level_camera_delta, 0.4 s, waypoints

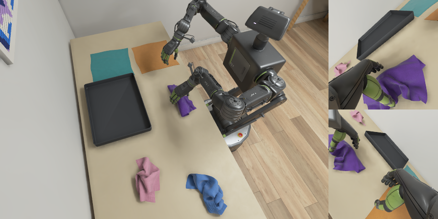R 49 946 959, 1 100 -1, -77 0 -63, 54, tips 15 13 124, 21 82 125, 4 82 125, -13 82 122, -27 84 109. L 101 1017 716, 0 100 1, 94 -1 33, 96, tips 15 9 124, 21 -102 125, 4 -102 125, -13 -103 122, -28 -100 104. Base. Camera 1835, 0 85 52, 100 0 0

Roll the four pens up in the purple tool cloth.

R500500500500500500501t500500500i499500500m500500500r500500500l500500500 L500517500500500500499t500500500i500500500m500500500r500500500l500499501 B500500500
